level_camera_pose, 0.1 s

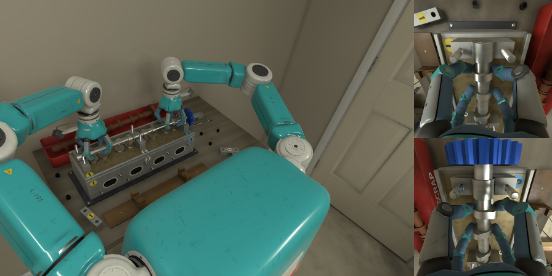R -67 599 784, 0 100 0, -8 0 -100, 38, tips 0 -25 122, 30 0 122, 0 27 122, -25 0 122. L -280 597 601, 0 100 0, -100 0 8, 38, tips 0 25 122, 28 0 123, 0 -26 123, -31 0 122. Base. Camera 732, 8 64 76, 99 -12 0
R483650446500600500492500400038t500500500i500500500m500500500r500500500 L430649400500600500400500508038t500500500i500500500m500500500r500500500 B500500500

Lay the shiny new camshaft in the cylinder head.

R484651446500600500492500400023t500521489i468500483m497467481r531500481 L430651400500600500400500508023t500478488i465500480m503533480r531500486
